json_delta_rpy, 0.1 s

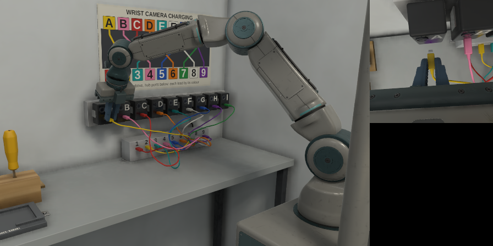R 648 319 187, 43 -1 -90, 0 -100 1, 12. Camera -347 766 401, 78 -59 -21, -60 -80 2

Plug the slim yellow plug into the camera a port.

{"arm": {"position": {"x": 1.3, "y": 0.2, "z": -0.3}, "grip": 0.00}}
